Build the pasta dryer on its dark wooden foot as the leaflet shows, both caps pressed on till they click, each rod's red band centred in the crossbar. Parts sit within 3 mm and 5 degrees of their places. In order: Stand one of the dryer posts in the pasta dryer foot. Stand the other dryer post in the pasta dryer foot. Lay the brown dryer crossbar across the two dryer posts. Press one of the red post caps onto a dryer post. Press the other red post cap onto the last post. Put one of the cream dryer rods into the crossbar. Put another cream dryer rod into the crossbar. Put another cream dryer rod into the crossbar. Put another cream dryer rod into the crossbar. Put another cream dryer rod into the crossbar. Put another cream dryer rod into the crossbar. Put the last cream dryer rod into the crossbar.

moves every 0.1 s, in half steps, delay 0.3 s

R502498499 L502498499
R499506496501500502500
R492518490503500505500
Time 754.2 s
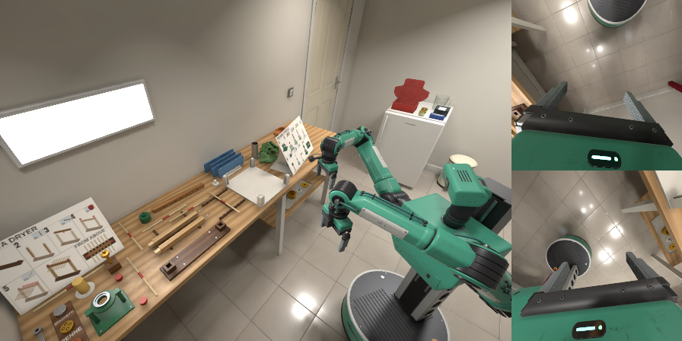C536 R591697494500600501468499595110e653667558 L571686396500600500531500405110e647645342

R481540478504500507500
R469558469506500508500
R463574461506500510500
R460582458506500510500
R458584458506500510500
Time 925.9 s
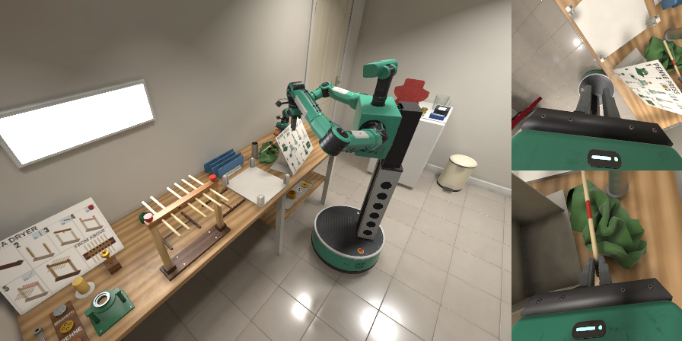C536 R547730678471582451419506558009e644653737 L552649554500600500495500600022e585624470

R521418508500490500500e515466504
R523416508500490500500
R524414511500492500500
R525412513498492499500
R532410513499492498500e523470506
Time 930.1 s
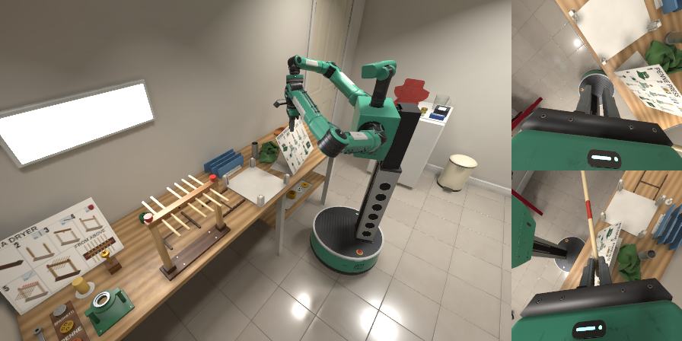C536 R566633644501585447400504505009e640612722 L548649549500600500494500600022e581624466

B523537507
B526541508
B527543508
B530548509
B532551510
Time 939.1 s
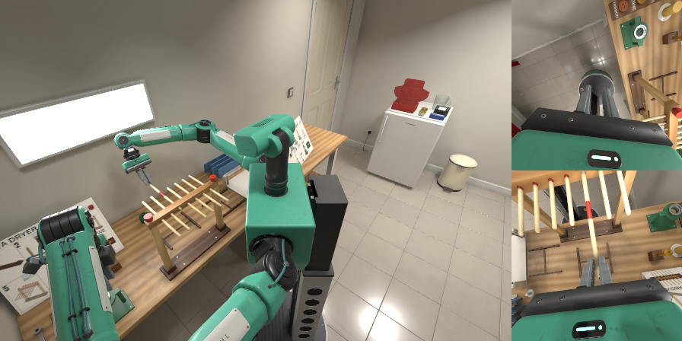C536 R378672464543582463435500424009e437637525 L405649334500600500468500595022e460624263

R552498460e505494505
R550498462
R547498463
R542498466
R531498475
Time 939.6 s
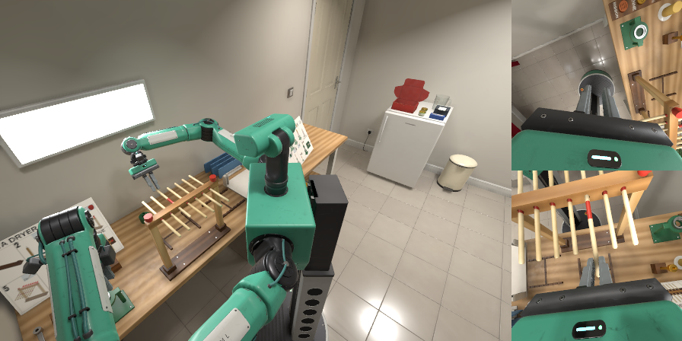C536 R392672452543583463435500424009e441636530 L405649334500600500468500595022e460624263

R521498483
R513498491
hold
hold
hold
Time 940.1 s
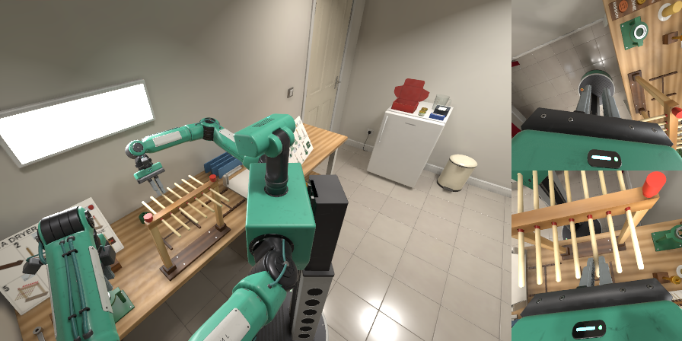C536 R399672446543582463435500424009e442636531 L405649334500600500468500595022e460624263

hold
R502498501500500500513
hold
hold
hold
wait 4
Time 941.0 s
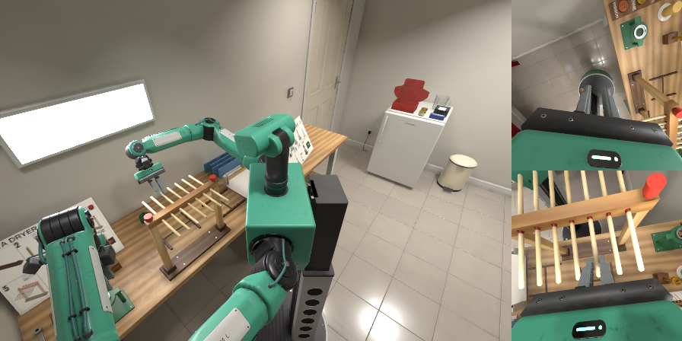C536 R399672446543582463435500424021e442636531 L405649334500600500468500595022e460624263

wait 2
R504480501
R507462504e503480497
R521446522e518474511
R541444546
R560456570501500498500
R571474583
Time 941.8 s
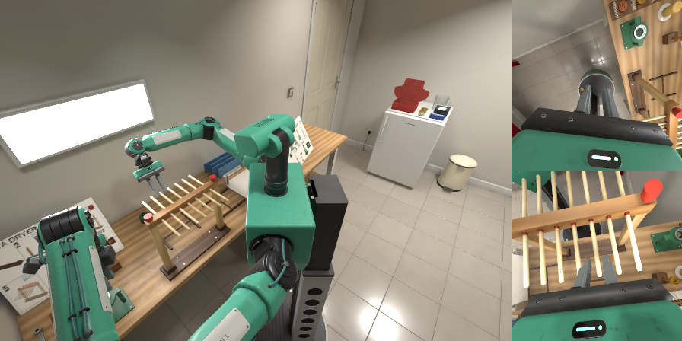C536 R399669446543582463435500424022e442634531 L405649334500600500468500595022e460624263

R574492586e572510563
R575506584
R575520582501498498500
R573530582
R570540579
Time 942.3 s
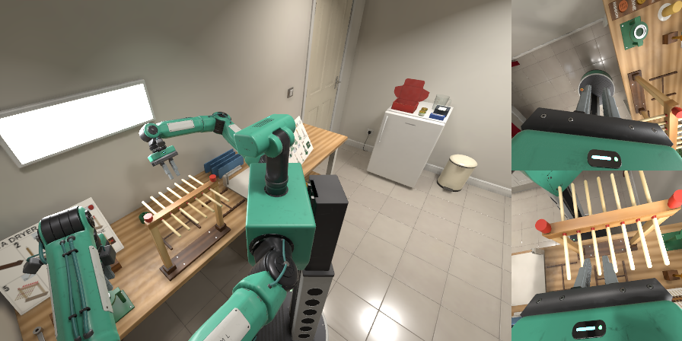C536 R414660463543582463435500424022e458633545 L405649334500600500468500595022e460624263

R569550574
R568562570
R563568565
R559574559
R553578556
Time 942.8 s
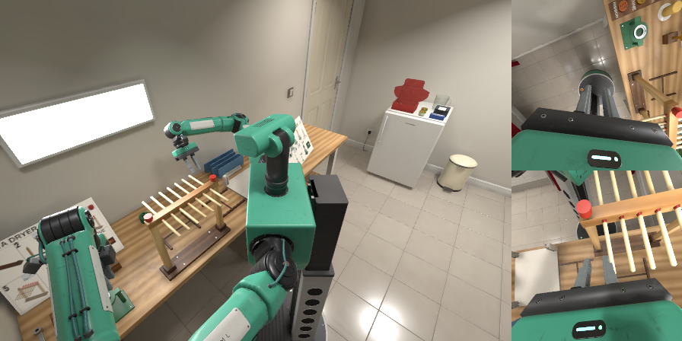C536 R434671485544582463435501424022e485645561 L405649334500600500468500595022e459624263

R551586551
R548590546
R543594541
R538596535501500502500
R532594527
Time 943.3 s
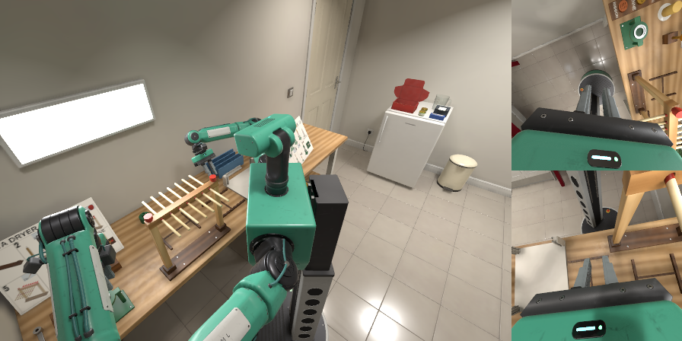C536 R446689499544582463435501424022e503653565 L405649334500600500468500595022e459624263

R529590522
R519568515499500502500
R512546509
R505522503
hold
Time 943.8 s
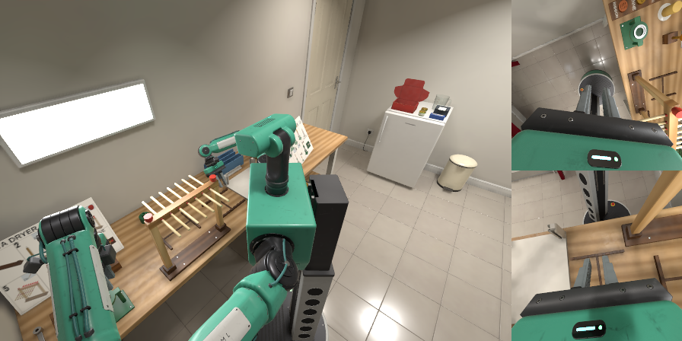C536 R456716508543582463435500424022e516657566 L405649334500600500468500595022e459624263

R502498499
hold
hold
hold
R501498498
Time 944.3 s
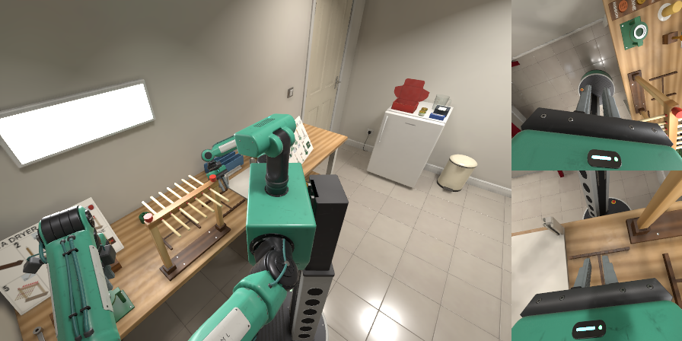C536 R457721509543582463435500424022e517657566 L405649334500600500468500595022e459624263

R501498496
hold
hold
hold
hold
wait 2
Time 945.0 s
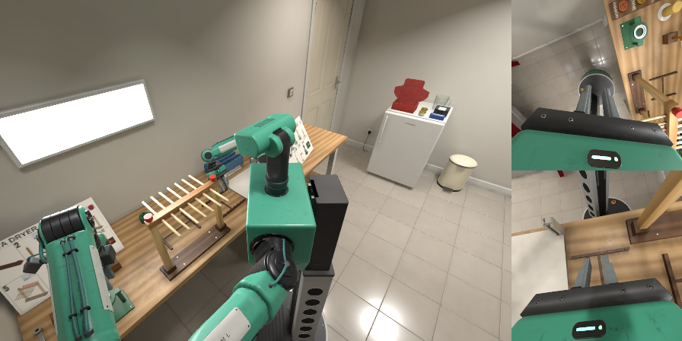C536 R457720509543582463435500424022e517657566 L405649334500600500468500595022e459624263

hold
hold
hold
hold
hold
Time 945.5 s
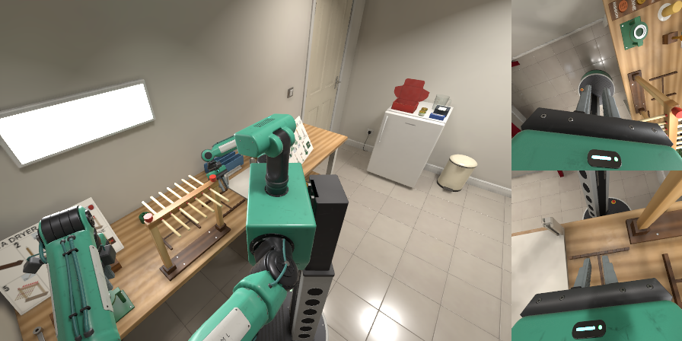C536 R457720509543582463435500424022e517657566 L405649334500600500468500595022e459624263

done
